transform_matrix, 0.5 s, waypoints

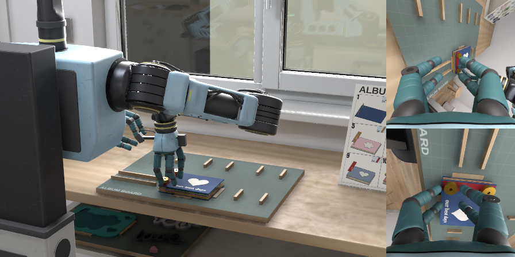R 329 -152 857, 1 -8 -100, 99 11 0, 31, tips 19 -24 131, 19 23 131, -19 23 131, -19 -24 131. L 427 13 916, 3 -78 -62, -3 -62 78, 31, tips 19 23 131, 19 -24 131, -19 -24 131, -19 24 131. Base. Camera -1130 -885 1513, 87 40 -30, 41 -91 -1
right matrix: -0.111 0.994 0.013 0.329 0.991 0.112 -0.076 -0.152 -0.077 0.005 -0.997 0.857; gripper: 0.031; thumb: 0.019 -0.024 0.131; index: 0.019 0.023 0.131; middle: -0.019 0.023 0.131; ring: -0.019 -0.024 0.131
left matrix: 0.999 -0.032 0.034 0.427 0.007 -0.622 -0.783 0.013 0.046 0.782 -0.621 0.916; gripper: 0.031; thumb: 0.019 0.023 0.131; index: 0.019 -0.024 0.131; middle: -0.019 -0.024 0.131; ring: -0.019 0.024 0.131
base: 0.000 0.000 0.000

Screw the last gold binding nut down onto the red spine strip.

right matrix: -0.881 0.468 0.075 0.344 0.466 0.884 -0.037 -0.144 -0.083 0.002 -0.997 0.857; gripper: 0.032; thumb: 0.019 -0.025 0.131; index: 0.019 0.024 0.131
left matrix: 0.999 -0.032 0.032 0.427 0.006 -0.625 -0.781 0.013 0.045 0.780 -0.624 0.916; thumb: 0.019 0.024 0.131; index: 0.019 -0.024 0.132
